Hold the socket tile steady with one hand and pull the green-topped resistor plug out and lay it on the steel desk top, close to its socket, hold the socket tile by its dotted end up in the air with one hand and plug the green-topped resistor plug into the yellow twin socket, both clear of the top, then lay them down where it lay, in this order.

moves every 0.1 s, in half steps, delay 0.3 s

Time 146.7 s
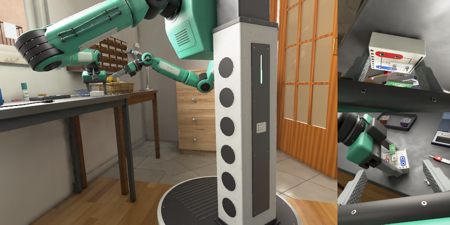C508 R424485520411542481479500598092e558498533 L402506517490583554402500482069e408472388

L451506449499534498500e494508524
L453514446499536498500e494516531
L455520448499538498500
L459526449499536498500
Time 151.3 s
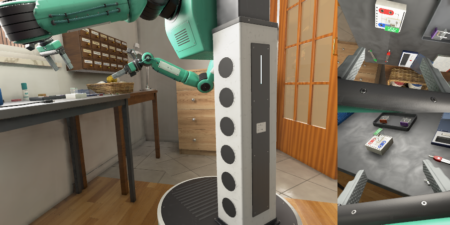C508 R424485520411542481479500598092e558498533 L372474492523584549409501541091e404455379

hold
hold
hold
hold
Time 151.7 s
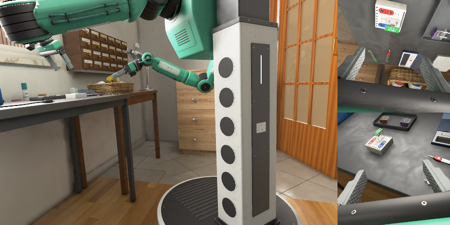C508 R424485520411542481479500598092e558498533 L372474492523584549409501541091e404455379

done
